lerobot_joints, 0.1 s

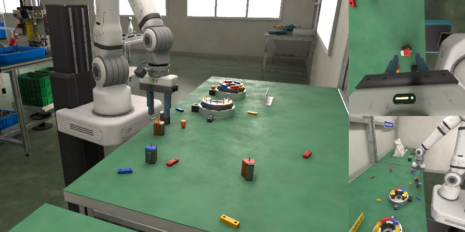R joints 16 -1 143 0 38 68, 337 -82 74, 0 0 -100, -100 -9 0, 46. Torso joints 444. Base. Camera 848 -796 389, -50 79 -35, 84 54 1
{"j1.pos": 16.5, "j2.pos": -1.0, "j3.pos": 142.8, "j4.pos": 0.1, "j5.pos": 38.2, "j6.pos": 68.2, "grip.pos": 42, "t1.pos": 444.0, "forward.pos": 0.0, "left.pos": 0.0, "turn_left.pos": 0.0}

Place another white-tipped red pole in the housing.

{"j1.pos": 16.3, "j2.pos": -0.3, "j3.pos": 142.9, "j4.pos": 0.0, "j5.pos": 37.4, "j6.pos": 68.5, "grip.pos": 42, "t1.pos": 444.0, "forward.pos": 0.2, "left.pos": 0.0, "turn_left.pos": 0.0}
